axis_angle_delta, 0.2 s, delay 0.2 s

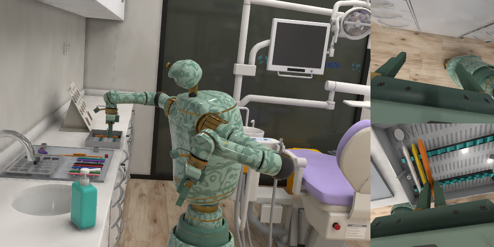R 377 -523 59, -1 0 -100, -25 -97 0, 9. L 304 444 82, 32 -12 -94, -34 -94 0, 110. Base. Camera 784 1687 600, -35 -92 -19, -94 34 9

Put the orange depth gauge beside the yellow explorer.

right position: 0.0 0.1 -1.8; rotation: -0.79 -0.62 0.00 0.5; gripper: 0.0
left position: 0.0 0.0 0.0
base: 0.0 0.0 0.0
